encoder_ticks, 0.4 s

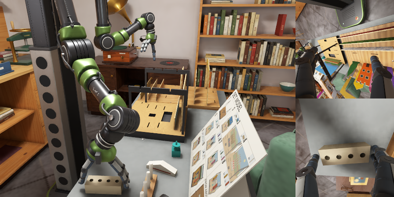R joints 42 18 54 -30 -99 -49, 360 -544 14, 0 0 -100, 99 16 0, 126, tips 0 -75 146, 12 74 147, -12 74 147. L joints 47 -7 125 7 -106 -151, 318 378 250, 0 -56 -83, 36 77 -52, 126, tips 0 75 146, 12 -74 147, -12 -75 147. Torso joints 783. Base. Camera 615 -1064 529, -19 91 -38, 98 21 0
2523,2255,2663,1702,925,1496,126,0,-75,146,12,74,147,-12,74,147,2585,1966,3469,2131,845,325,126,0,75,146,12,-74,147,-12,-75,147,783,0,0,2048

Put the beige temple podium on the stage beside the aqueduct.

2523,2256,2660,1703,928,1497,109,0,-63,146,12,62,147,-12,62,147,2585,1966,3469,2131,845,326,126,0,75,146,12,-74,147,-12,-74,147,783,0,0,2048
